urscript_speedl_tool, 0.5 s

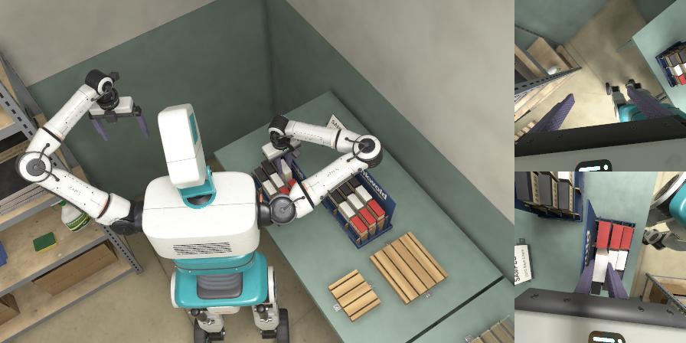R -26 1550 987, 3 100 2, -88 4 -48, 27. L -548 1305 990, 0 100 0, 100 0 2, 128. Base. Camera 1716, -7 84 53, 100 8 0

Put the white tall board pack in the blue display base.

speedl(in_tool([0.000, 0.003, 0.082, 0.00, 0.00, 0.00]), a=5) # right
rq_move(254) # right
speedl(in_tool([0.000, 0.000, 0.000, 0.00, 0.00, 0.00]), a=5) # left
rq_move(0) # left
set_base([0.000, 0.000, 0.000])
